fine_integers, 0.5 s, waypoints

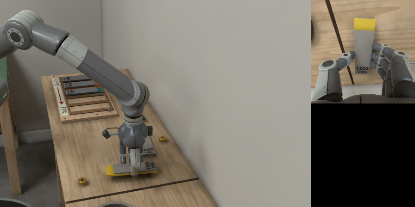R 726 -169 49, 1 0 -100, -25 97 0, 44, tips 0 -35 175, 30 33 178, 0 33 178, -30 33 178. Base. Camera 871 -1307 911, -6 88 -47, 100 9 4
72631,-16867,4868,-4013,31013,1,4375,0,-3454,17542,3034,3257,17762,0,3251,17792,-3034,3254,17796,0,0,0

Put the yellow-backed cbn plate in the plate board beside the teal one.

68359,-9794,10611,1933,28556,-253,2902,0,-662,16547,3034,1698,17362,0,1599,17382,-3034,1606,17388,-1,1,1
